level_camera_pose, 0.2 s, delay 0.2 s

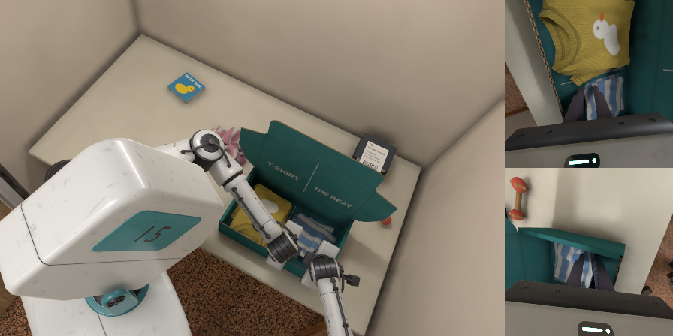R 313 1153 318, 16 91 38, -45 41 -80, 22. L 232 1152 364, 23 91 33, 45 -41 80, 22. Base. Camera 1179, 9 88 47, 99 -11 0
R578788330516591538455541420022 L558788341523591533545459580022 B500500500

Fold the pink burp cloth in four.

R578785328516592536455539420022 L557785339523592532545461580022
